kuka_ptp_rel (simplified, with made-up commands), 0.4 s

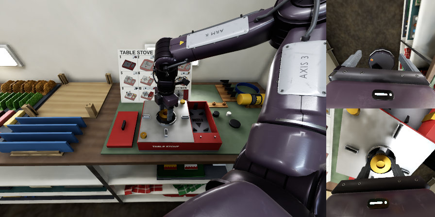R joints -33 135 28 110 -62 29 57, 456 -305 114, -1 1 -100, -99 10 1, 57. L joints 8 130 -13 117 -68 34 -19, 354 448 163, 0 0 -100, 71 -71 0, 110. Torso joints 623. Base. Head -36 43. Camera 121 -48 539, 59 -43 -68, -59 -81 0

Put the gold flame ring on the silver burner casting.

R: PTP_REL {A1 -0.45, A2 -0.12, A3 -0.05, A4 0.27, A5 0.42, A6 -0.61, A7 0.32}
R: GRIP(69.6)
L: PTP_REL {A1 -0.06, A2 0.01, A3 0.05, A4 -0.03, A5 0.00, A6 0.01, A7 0.01}
